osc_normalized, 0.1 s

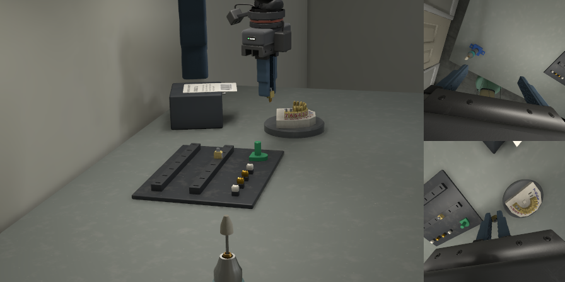R 650 -628 106, 0 0 -100, -56 -83 0, 13. L 773 72 319, 0 0 -100, 0 -100 0, 110. Base. Camera 762 699 437, 0 -95 -31, -100 1 -4

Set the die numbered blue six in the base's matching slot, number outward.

[-0.050, -0.099, -0.003, 0.005, -0.001, 0.110, 1.00, 0.000, 0.000, 0.000, 0.000, 0.000, 0.000, -1.00, 0.000, 0.000, 0.000]
